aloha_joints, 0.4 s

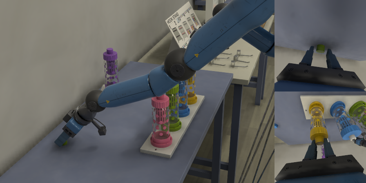R joints -11 -15 139 -1 -88 0, 424 -148 208, 56 10 -82, -18 98 -1, 26. L joints 6 38 30 -1 -27 0, 755 290 23, 66 7 -75, -11 99 0, 44. Torso joints 722. Base. Camera 2 1284 793, 37 -82 -44, -92 -39 -4
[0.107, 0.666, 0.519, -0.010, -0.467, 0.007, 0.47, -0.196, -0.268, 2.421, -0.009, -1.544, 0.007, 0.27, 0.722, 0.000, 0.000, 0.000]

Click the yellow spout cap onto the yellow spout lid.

[0.108, 0.654, 0.548, -0.008, -0.482, 0.005, 0.47, -0.199, -0.261, 2.446, -0.011, -1.586, 0.009, 0.17, 0.721, 0.000, 0.000, 0.000]
